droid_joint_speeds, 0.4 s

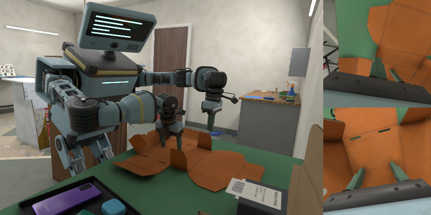R joints 102 18 -79 90 81 -82 -22, 510 7 17, -1 26 -96, 100 3 0, 72. L joints 121 12 -90 54 -87 93 -137, 640 109 105, -1 -1 -100, 2 -100 1, 0. Torso joints 402. Base. Camera 962 -710 358, -57 80 -20, 81 59 4

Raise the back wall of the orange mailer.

[0.00, 0.00, 0.00, 0.00, 0.00, 0.00, 0.00, 0.34, -0.18, -0.25, -0.05, -0.57, -0.08, -0.18, -0.33, 1.00, 0.000, 0.000, 0.000, 0.000]
